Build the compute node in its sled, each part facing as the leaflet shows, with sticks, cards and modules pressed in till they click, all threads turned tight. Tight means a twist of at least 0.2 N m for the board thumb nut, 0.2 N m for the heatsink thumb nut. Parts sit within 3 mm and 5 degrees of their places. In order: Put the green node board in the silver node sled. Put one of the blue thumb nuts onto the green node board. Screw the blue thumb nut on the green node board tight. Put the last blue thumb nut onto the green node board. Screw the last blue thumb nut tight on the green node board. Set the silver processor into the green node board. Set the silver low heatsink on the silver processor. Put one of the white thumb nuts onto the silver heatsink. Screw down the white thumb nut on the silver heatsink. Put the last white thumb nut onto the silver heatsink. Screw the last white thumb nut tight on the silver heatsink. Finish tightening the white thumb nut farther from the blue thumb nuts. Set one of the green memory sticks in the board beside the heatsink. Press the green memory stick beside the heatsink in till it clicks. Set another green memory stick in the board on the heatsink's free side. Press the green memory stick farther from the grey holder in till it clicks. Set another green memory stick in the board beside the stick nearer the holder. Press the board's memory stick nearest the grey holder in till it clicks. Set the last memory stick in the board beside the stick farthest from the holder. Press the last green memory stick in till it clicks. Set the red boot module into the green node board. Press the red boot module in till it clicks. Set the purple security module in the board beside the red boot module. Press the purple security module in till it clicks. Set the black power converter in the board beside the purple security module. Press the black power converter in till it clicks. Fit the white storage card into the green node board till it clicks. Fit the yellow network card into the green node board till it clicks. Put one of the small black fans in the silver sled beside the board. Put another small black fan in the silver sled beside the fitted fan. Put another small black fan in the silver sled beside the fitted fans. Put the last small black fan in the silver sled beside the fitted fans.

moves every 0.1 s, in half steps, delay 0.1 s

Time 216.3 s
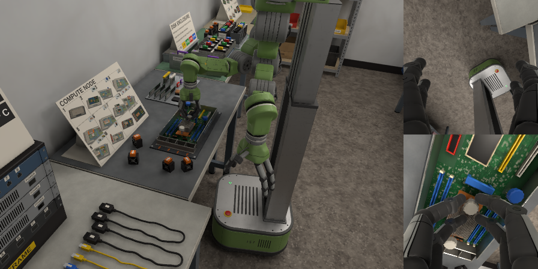C535 R493693572500600500597500525012t518486647i518514646m482514647r482486647e552645619 L543667440500600500427500568126t518574647i518426647m482426647r482574647e559629512

R502498501500384500500
R502498501500384500500
R502498501498384499500
R501498503500384500500
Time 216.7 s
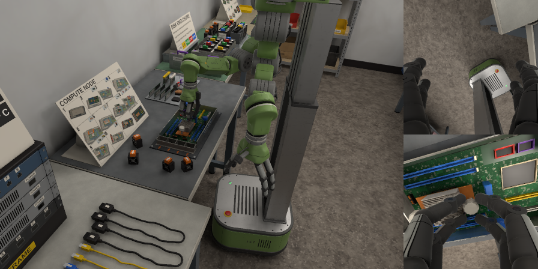C535 R493693572500600500542500591012t518486647i518514646m482514647r482486647e553642620 L543667440500600500427500568126t518574647i518426647m482426647r482574647e559629512

R503498503500384500500
R502498501500384500500
R502500501498384499500
R502500501497384501500t500505500i500495500m500495500r500505500
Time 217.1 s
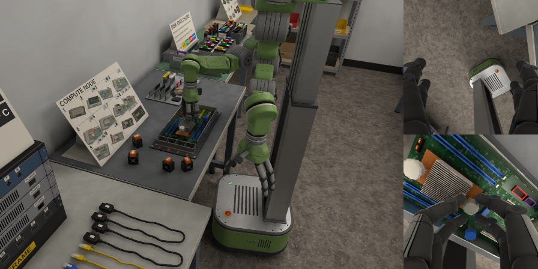C535 R493693572500600501457500590012t518486647i518514646m482514647r482486647e553639620 L543667440500600500427500568126t518574647i518426647m482426647r482574647e559629512

R501500503499384502500
R503502503500408500500t500505500m500495500r500505500
R502500501500452500500t500505500i500495500m500494500r500505500
R502500501500510500500t500505500i500495500m500494500r500505500
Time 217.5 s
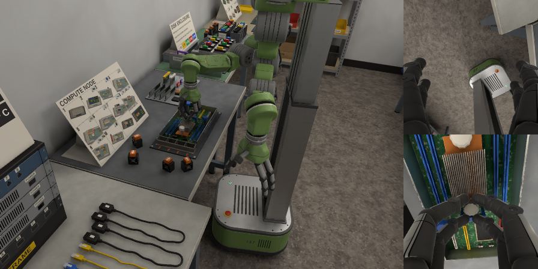C535 R493694572500600500407500537002t518492647i518509647m482508647r482491647e554636620 L543667440500600500427500568126t518574647i518426647m482426647r482574647e559629512

R502498501500568500500i500495500m500498500r500505500
R501498503500604500500t500507496i500490495m500488494r500511495
R501500503500616500500t500521487i500471481m500468479r500529481
R502500501500616500500t500535475i500455462m500453460r500544462
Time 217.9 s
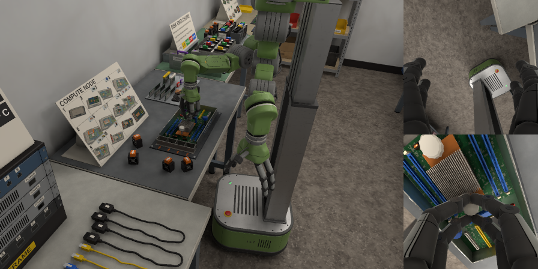C535 R493694572500600500440500580000t518494647i518506646m482507647r482495646e553638620 L543667440500600500427500568126t518574647i518426647m482426647r482574647e559629512

R502498501500616500500t500537473i500454458m500451456r500546458
R504496502499616502500t500536473
R504496502499618502500
R502496501500616500500
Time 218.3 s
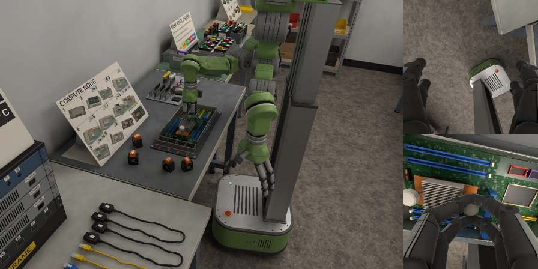C535 R493694572500600500523500597000t518496646i518505645m482505646r482496645e553641620 L543667440500600500427500568126t518574647i518426647m482426647r482574647e559629512

R502498501500616500500
R504496502500616500500
R504496502500616500500r500545459
R502498501500616500500
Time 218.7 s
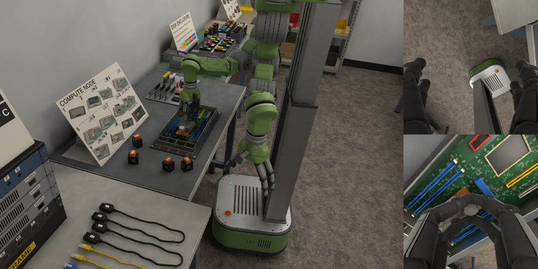C535 R493694572500600500590500544000t518496646i518505645m482505646r482496645e553644620 L543667440500600500427500568126t518574647i518426647m482426647r482574647e559629512

R502498501500616500500
R504496502500618500500
R504496502500616500500
R502498501500616500500i500454459
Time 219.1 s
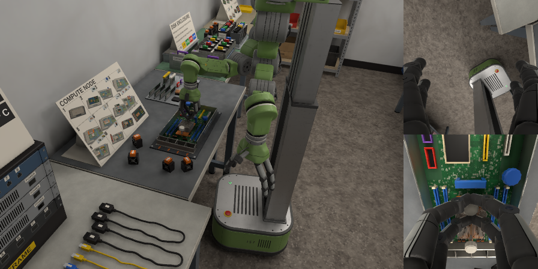C535 R493694572500600500591500459000t518496646i518505645m482505646r482496645e553647620 L543667440500600500427500568126t518574647i518426647m482426647r482574647e559629512

R502498501500616500500
R502498501500616500500
R502498501500616500500
R502498501500616500500
